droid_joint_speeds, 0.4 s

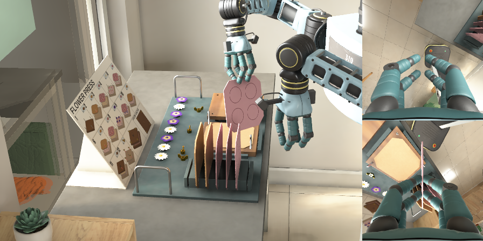R joints 97 92 -79 134 -64 90 109, 324 -257 249, -1 32 -95, -44 85 29, 0, tips 19 -7 131, 19 7 132, -19 6 131, -19 -7 131. L joints 115 66 -88 115 -69 108 -37, 392 260 316, 0 0 -100, 0 -100 0, 8, tips 19 12 131, 19 -12 131, -19 -12 131, -19 12 131. Torso joints 688. Base. Camera 931 1372 1028, -21 -86 -47, -96 27 -5

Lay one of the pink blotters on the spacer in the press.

[-0.03, 0.52, -0.26, -0.10, 0.13, -0.47, 0.47, 1.00, 0.000, 0.000, 0.000, 0.000, 0.000, 0.000, 0.000, 0.000, 0.000, 0.000, 0.000, 0.000, 0.02, -0.01, -0.01, -0.01, 0.01, 0.00, 0.00, 0.93, 0.000, 0.000, 0.000, 0.000, 0.000, 0.000, 0.000, 0.000, 0.000, 0.000, 0.000, 0.000, -0.004, 0.000, 0.000, 0.000]
